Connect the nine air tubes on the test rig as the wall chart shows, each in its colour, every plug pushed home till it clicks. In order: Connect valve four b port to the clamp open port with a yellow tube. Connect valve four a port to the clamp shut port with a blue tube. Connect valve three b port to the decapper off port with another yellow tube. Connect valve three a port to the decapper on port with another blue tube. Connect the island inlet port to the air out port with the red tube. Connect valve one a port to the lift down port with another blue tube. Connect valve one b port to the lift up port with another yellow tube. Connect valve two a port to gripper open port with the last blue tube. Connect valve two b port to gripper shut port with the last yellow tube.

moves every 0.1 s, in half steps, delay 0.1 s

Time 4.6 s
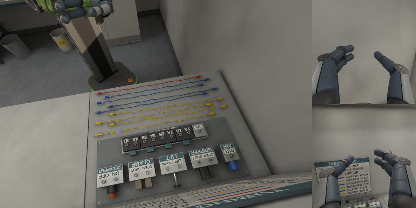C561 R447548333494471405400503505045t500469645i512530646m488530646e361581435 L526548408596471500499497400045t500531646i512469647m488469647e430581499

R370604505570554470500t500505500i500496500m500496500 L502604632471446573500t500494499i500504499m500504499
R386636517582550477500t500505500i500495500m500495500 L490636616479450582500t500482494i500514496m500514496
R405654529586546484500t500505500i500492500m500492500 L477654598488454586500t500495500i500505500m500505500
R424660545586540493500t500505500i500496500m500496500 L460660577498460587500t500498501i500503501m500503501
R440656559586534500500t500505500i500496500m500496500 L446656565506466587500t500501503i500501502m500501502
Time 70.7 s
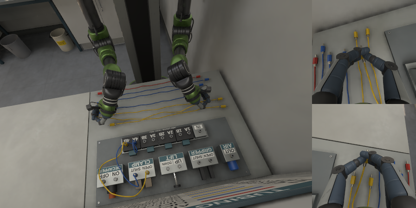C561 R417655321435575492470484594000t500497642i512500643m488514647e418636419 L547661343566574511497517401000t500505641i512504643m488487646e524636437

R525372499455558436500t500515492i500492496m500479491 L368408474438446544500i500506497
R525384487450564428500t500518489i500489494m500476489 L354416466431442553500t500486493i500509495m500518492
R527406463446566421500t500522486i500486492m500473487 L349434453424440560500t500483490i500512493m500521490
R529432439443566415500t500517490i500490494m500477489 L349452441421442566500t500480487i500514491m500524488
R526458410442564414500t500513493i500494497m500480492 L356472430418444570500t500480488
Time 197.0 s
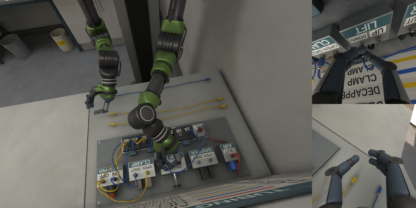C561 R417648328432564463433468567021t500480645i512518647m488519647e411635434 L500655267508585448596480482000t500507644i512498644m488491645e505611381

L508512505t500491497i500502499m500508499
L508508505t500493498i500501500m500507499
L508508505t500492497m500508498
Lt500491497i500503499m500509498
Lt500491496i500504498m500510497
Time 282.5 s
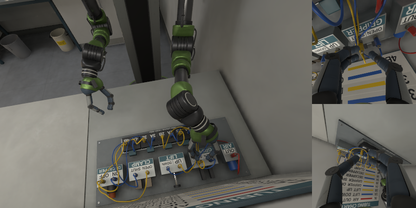C561 R433644324535572440567526570021t500480646i512518647m488519647e411631452 L532648277509586450596480481021t500520646i512482646m488481647e519622392

L493386546
L489378560
L484386591
L478404623
L473436649
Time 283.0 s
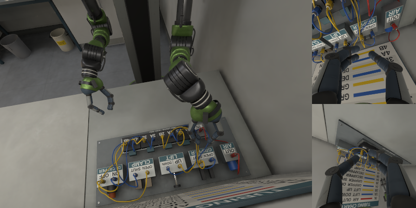C561 R433644324535572440567525570021t500480646i512518647m488519647e411631452 L530626291508586450596480481021t500520646i512482646m488481647e518624396

L472462659
L475484641
L481494612
L488500570
hold
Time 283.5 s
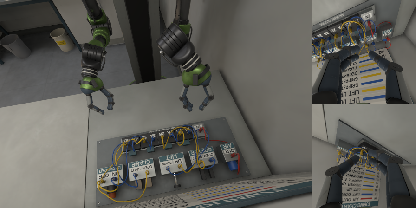C561 R433644325535572440567526570021t500480646i512518647m488519647e411631452 L525621316508586450596480481021t500520646i512482646m488481647e518631413

hold
hold
hold
hold
hold
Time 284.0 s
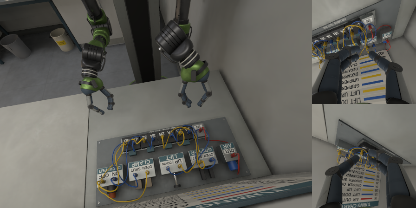C561 R433644324535572440567526570021t500480646i512518647m488519647e411631452 L525621318508586450596480481021t500520646i512482646m488481647e518631414

hold
hold
hold
hold
hold
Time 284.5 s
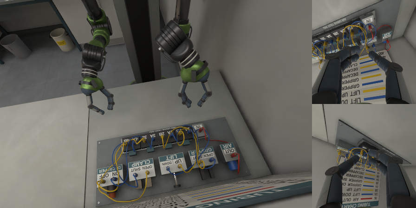C561 R433644324535572440567526570021t500480646i512518647m488519647e411631452 L525622318508586451596480481021t500520646i512482646m488481647e518631414

done
